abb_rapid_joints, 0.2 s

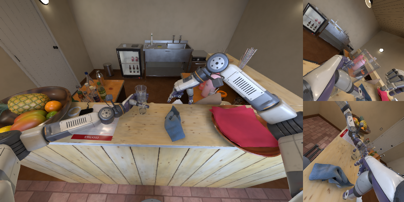R joints 73 43 -55 100 100 -83 -30, 517 -125 1241, 0 0 -100, 11 99 0, 63, tips 15 -6 124, 15 100 125, 6 43 74, -10 40 66, -21 39 60. L joints 56 53 -78 111 133 10 22, 566 46 1202, 9 -99 -7, -100 -9 0, 83, tips 15 8 124, 21 -90 126, 4 -91 125, -12 -88 122, -28 -92 108. Torso joints 866. Base. Head 2 42. Camera 134 3 1584, 74 3 -67, 3 -100 0
T_ROB_R: MoveAbsJ [73.4,43.0,-54.8,99.8,100.5,-83.0,-29.5], vmax, fine, tool0;
T_ROB_R: g_MoveTo 62.8;
T_ROB_R: Set_thumb [15.0,-6.0,124.0];
T_ROB_R: Set_index [14.9,100.2,125.2];
T_ROB_R: Set_middle [6.0,43.4,74.2];
T_ROB_R: Set_ring [-9.7,40.3,66.2];
T_ROB_R: Set_little [-21.2,39.4,60.0];
T_ROB_L: MoveAbsJ [56.4,53.2,-77.8,110.6,133.0,9.9,21.7], vmax, fine, tool0;
T_ROB_L: g_MoveTo 83.2;
T_ROB_L: Set_thumb [15.2,7.7,124.4];
T_ROB_L: Set_index [20.7,-90.4,125.7];
T_ROB_L: Set_middle [4.1,-90.6,125.5];
T_ROB_L: Set_ring [-12.4,-88.3,121.6];
T_ROB_L: Set_little [-27.8,-92.4,108.1];
Set_torso [865.7];
Set_base [0.0,0.0,0.0];
Set_head [2.0,42.0];

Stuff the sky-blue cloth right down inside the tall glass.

T_ROB_R: MoveAbsJ [71.4,40.5,-55.7,95.9,101.3,-84.1,-38.5], vmax, fine, tool0;
T_ROB_R: g_MoveTo 65.6;
T_ROB_R: Set_thumb [15.0,-8.3,124.0];
T_ROB_R: Set_index [15.0,101.0,125.3];
T_ROB_R: Set_middle [6.0,43.5,74.8];
T_ROB_R: Set_ring [-9.7,40.5,66.6];
T_ROB_R: Set_little [-21.2,39.5,59.3];
T_ROB_L: MoveAbsJ [56.6,53.3,-78.1,110.7,133.2,9.9,21.6], vmax, fine, tool0;
T_ROB_L: g_MoveTo 80.2;
T_ROB_L: Set_thumb [15.3,7.9,124.4];
T_ROB_L: Set_index [20.7,-88.1,125.7];
T_ROB_L: Set_middle [4.1,-85.6,125.5];
T_ROB_L: Set_ring [-12.4,-83.3,121.6];
T_ROB_L: Set_little [-27.3,-85.5,109.4];
Set_base [-0.1,0.0,0.0];
